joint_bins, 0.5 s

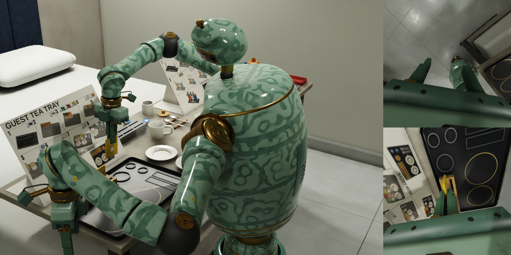R joints 121 12 -106 92 -97 86 154, 496 7 173, 3 9 -100, -97 24 -1, 4. L joints -35 75 68 114 149 -148 93, 329 532 198, 0 0 -100, 38 -93 0, 70. Torso joints 243. Base. Camera -199 1261 903, 28 -85 -44, -95 -31 0

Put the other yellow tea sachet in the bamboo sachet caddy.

104 103 122 108 116 111 142 0 128 128 128 128 128 128 128 162 128 128 128 128
